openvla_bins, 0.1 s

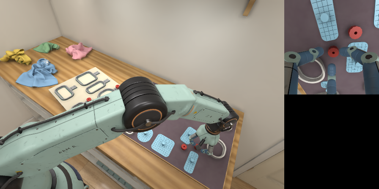R 279 245 705, -5 69 72, -26 -71 66, 36, tips 0 -26 146, 22 13 146, -22 13 146. Base. Camera 1551, 4 -69 -72

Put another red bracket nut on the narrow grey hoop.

128 128 128 128 128 128 65 128 128 128 128 128 128 128 128 128 128 128 128
